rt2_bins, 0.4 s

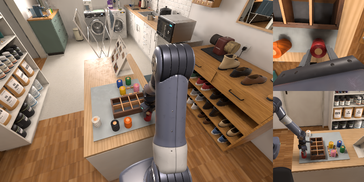R 438 -80 76, -1 0 -100, 34 -94 0, 51. Base. Camera 20 129 749, 68 -21 -70, -29 -96 0

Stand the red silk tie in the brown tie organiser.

0 146 126 174 128 128 143 151 128 128 128
